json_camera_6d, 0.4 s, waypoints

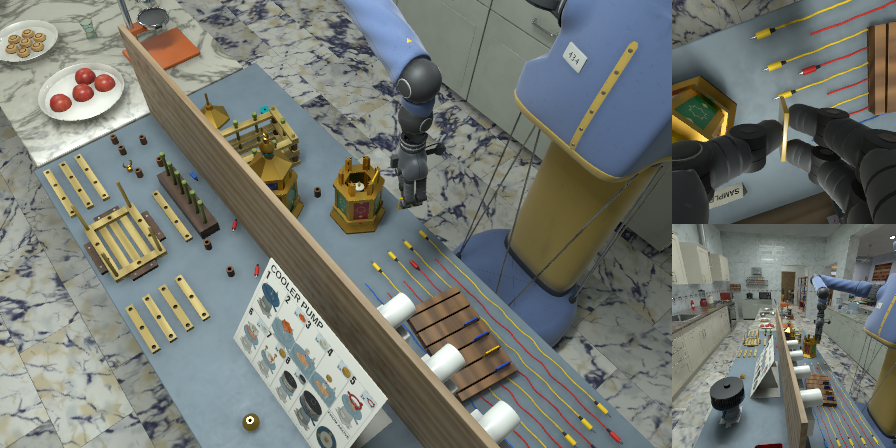R 182 -71 1434, 3 62 78, 25 75 -61, 0, tips 0 -11 176, 15 11 178, -15 10 178. Base. Camera 2202, 0 -56 -83
{"arm": {"position": [0.182, -0.071, 1.434], "rotation": [0.967, -0.216, 0.136, 0.254, 0.752, -0.608], "gripper": 0.000, "thumb": [0.000, -0.011, 0.176], "index": [0.015, 0.011, 0.178], "middle": [-0.015, 0.010, 0.178]}, "base": [0.000, 0.000, 0.000]}

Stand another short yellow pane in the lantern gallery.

{"arm": {"position": [0.102, -0.191, 1.459], "rotation": [0.990, -0.120, 0.067, 0.136, 0.769, -0.625], "gripper": 0.000, "thumb": [0.000, 0.000, 0.171], "index": [0.015, 0.003, 0.174], "middle": [-0.015, 0.002, 0.174]}, "base": [0.000, 0.000, 0.000]}
